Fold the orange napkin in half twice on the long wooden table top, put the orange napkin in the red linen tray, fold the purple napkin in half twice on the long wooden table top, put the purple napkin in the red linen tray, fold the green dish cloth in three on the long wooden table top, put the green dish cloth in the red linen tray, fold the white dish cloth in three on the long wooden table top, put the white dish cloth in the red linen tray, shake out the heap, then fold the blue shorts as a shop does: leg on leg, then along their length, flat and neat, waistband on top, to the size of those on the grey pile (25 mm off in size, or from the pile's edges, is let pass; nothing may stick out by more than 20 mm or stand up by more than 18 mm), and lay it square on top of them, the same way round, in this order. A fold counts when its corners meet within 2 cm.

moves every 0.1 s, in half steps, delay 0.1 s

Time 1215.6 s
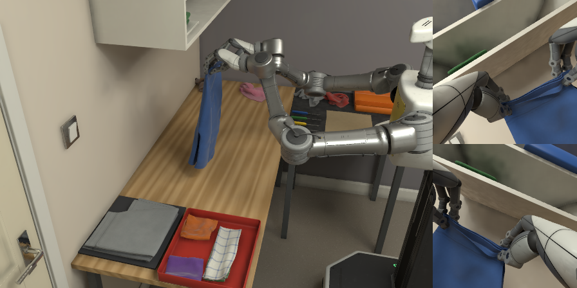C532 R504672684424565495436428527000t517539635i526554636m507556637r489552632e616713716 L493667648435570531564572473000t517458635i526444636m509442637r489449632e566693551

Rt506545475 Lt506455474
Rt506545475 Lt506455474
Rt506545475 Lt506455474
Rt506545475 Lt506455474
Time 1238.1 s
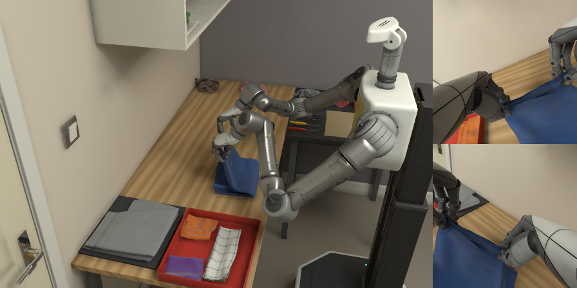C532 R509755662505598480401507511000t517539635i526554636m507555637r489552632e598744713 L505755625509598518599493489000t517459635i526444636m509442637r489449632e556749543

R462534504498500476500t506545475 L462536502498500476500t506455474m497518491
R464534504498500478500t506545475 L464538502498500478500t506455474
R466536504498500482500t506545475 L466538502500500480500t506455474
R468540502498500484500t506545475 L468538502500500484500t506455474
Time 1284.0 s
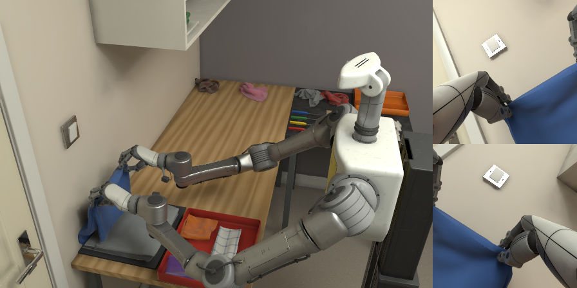C532 R411746592421561513441421515003t516536636i526555636m507557636r489551631e548746610 L398746541425561526559579485004t516462635i527444636m506441637r489448631e507743457

R520530496498500490500t505538483 L522530494498500492500t505463484
R522528494498500490500t505538483 L522528496498500490500t505463484
R526526494498500492500t505538483 L524526494498500490500t505463484m500513494
R528520494500500494500t505538483 L528520492498500492500t505463484e506506486
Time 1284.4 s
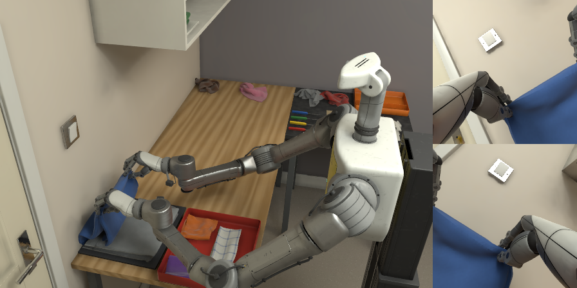C532 R415753591426566511436425516003t516536636i526555636m507557636r489551631e551749611 L402753540429566525564575484004t516462636i527444636m507441637r489448631e509746455

R530514492500500494500t505538483 L532514492t505463484m499513494e506506482
R532512492498500494500t505538483 L532510492498500496500t505462483e508506484
R528508492t505538483 L528508492t505462483i494520491
R522502496500500498500t505538483 L520502494498500496500t505462483
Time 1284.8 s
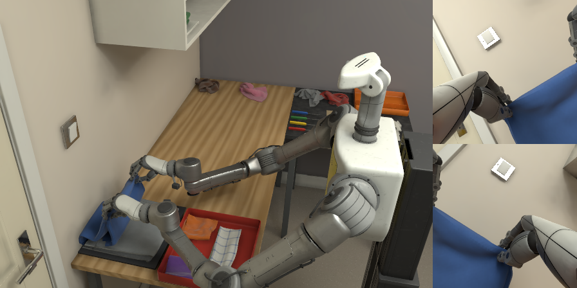C532 R421756590428568511433427517003t516536636i526555636m507557636r489551631e555751613 L408756538431568524567573484004t516462636i526444636m507441637r489448631e511748451

R512500498t505538483 L512500498t505462484i494521491
R504498500500500498500t505538483 Lt505462483
Rt505538483e492492504 Lt505462483
Rt505538483 Lt505461483i494520491m499513494
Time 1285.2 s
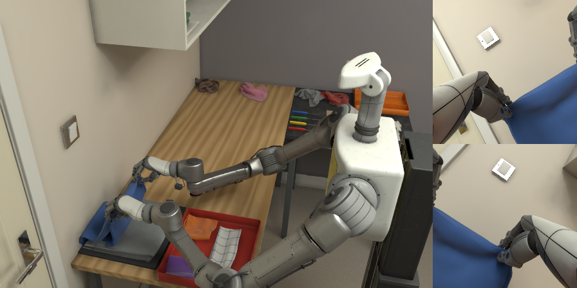C532 R422757590429569511433428517003t516536636i526555636m507557636r489551631e556751614 L410756538432570524568572483004t516463636i526445636m507442637r489449630e512748450

R504496498t505538483 Lt505461483
Rt505538483 Lt505461483
Rt505538483 Lt505461483
Rt505538483 Lt505461483
Rt505538483 Lt505461483
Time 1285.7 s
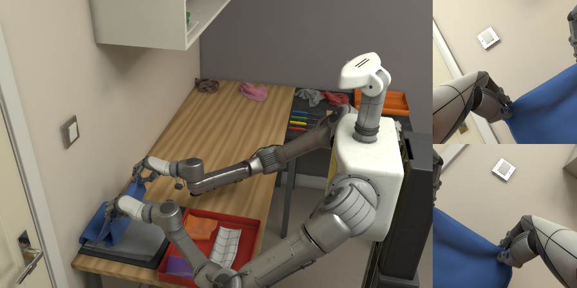C532 R423757589429569511433428517003t516536636i526555636m507557636r489551631e556751614 L410756538432570524568572483004t516463636i526445636m506442637r489449630e512748450

Rt505538483 L504498498t505461483
R508498498t505538483 L508500498t505461483
R514502496t505538483 L514502496t505461483
R520506496500500498500t505538483 L520506496500500498500t505461483
R526510494500500496500t505538483 L526510496500500496500t505461483
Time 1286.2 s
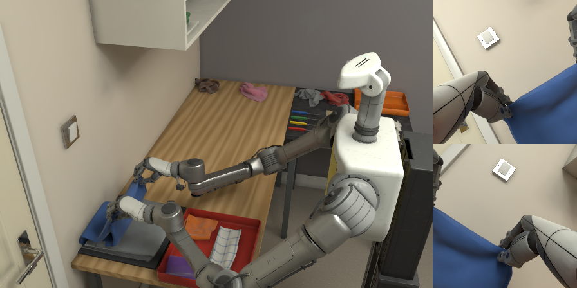C532 R425758589429570511432428517003t516536636i526555636m507557636r489551631e557752615 L412758538433570524568571483004t516463636i526445636m506442637r489449630e513750449

R530514494500500496500t505538483 L530512494t505461483
R532516494498500496500t505538483 L532516492498500496500t505461483
R532516492498500496500t505538483 L534518494498502496500t505461483
R534518492500500494500t505538483 L534518494498500496500t505461483
